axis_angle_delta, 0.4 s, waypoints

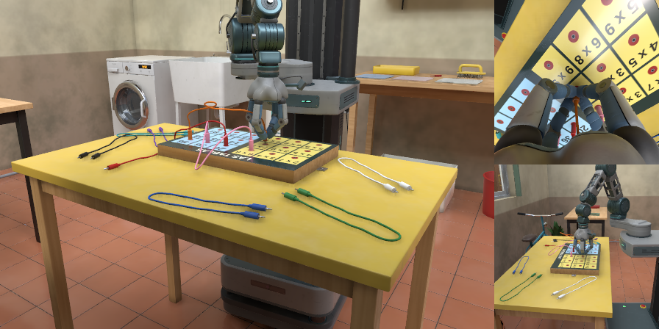R 412 64 65, 1 -1 -100, 99 -12 1, 7, tips 0 -11 153, 10 0 153, 0 15 155, -17 0 155. Base. Camera 1471 548 349, -85 -44 -31, -46 89 -1

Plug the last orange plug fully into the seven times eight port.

position: -0.1 0.2 -0.9; rotation: 0.57 0.73 0.38 0.3; gripper: 0.1; thumb: 0.0 1.8 -1.2; index: -2.8 0.0 -2.2; middle: 0.0 -3.4 -2.5; ring: 3.4 0.0 -2.5
base: 0.0 0.0 0.0
